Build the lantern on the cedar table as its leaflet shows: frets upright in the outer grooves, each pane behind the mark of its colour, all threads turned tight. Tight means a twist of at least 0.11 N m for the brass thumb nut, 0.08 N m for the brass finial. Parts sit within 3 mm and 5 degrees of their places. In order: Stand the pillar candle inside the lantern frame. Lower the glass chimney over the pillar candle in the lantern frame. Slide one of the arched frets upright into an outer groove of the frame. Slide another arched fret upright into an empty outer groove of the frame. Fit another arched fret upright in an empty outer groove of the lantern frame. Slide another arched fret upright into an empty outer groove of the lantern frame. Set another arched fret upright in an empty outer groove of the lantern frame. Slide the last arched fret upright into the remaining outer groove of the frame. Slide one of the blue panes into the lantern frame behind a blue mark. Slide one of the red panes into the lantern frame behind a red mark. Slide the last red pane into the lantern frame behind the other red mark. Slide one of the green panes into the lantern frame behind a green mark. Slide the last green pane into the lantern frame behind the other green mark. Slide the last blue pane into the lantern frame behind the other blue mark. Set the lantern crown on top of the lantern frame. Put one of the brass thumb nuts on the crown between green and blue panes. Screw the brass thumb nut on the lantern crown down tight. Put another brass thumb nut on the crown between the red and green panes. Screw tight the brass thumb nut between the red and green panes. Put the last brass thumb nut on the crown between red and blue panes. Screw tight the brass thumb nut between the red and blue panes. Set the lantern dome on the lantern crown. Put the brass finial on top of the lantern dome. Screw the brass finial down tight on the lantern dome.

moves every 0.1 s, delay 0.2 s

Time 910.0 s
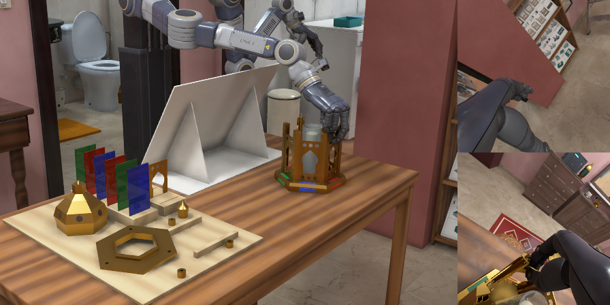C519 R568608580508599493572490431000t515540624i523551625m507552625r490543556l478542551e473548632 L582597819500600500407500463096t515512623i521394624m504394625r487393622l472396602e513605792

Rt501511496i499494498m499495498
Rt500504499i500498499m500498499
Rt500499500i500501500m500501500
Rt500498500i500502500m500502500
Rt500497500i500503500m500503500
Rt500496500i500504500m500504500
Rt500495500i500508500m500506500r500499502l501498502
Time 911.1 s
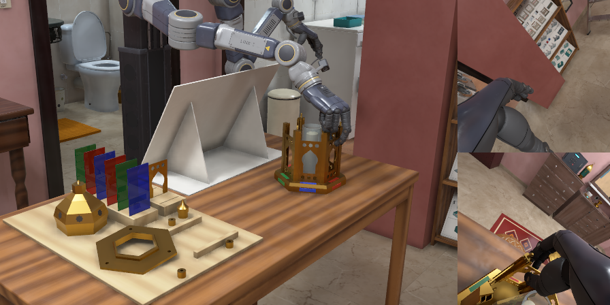C519 R569608580508599493572490431011t514534624i524561626m507560625r490541560l478541553e473548632 L582597819500600500407500462096t515512623i521394624m504394625r487393622l472396602e513605792

R499498500l500500502
R499496499t500499501r500500502
R500485499r500500502
R500472500r500500502l500500502
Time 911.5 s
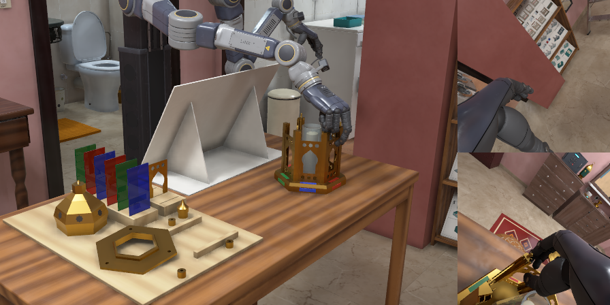C519 R569608580508599493572490431013t515533625i524561626m507561625r490541562l478540557e474548632 L582597819500600500407500463096t515512623i521394624m504394625r487393622l472396602e513605792

R497456500t500500499r500500502
R492447496e492474491
R476458486r500499501e479479486
R458478476500499500500e465491481
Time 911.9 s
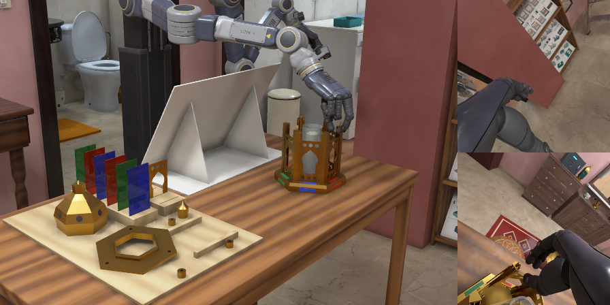C519 R568593579508599493572489431013t515532625i524561626m507561625r490541565l478540559e471540629 L582597819500600500407500463096t515512623i521394624m504394625r487393622l472396602e513605792

R447494469
R444502467
R444505469
R444505473500499500500e458509493
